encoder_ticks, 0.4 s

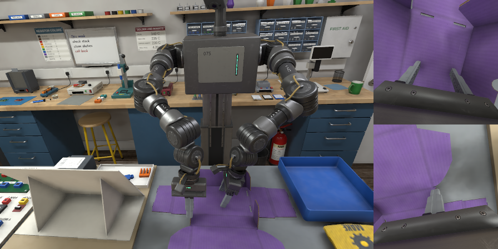R joints 80 9 -98 55 -65 -15 136, 681 -129 76, 28 -1 -96, -1 -100 1, 0. L joints 77 5 -109 70 -51 3 65, 547 -6 17, 0 -31 -95, -100 1 0, 74. Torso joints 890. Base. Camera 1164 -75 673, -88 -9 -47, -7 100 -5
2960,2146,928,2678,1304,1882,3596,0,2927,2107,807,2840,1473,2080,2785,74,890,0,0,2048

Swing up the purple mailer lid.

2949,2233,957,2943,1262,1748,3747,0,2914,2098,798,2812,1483,2086,2772,74,889,0,0,2048
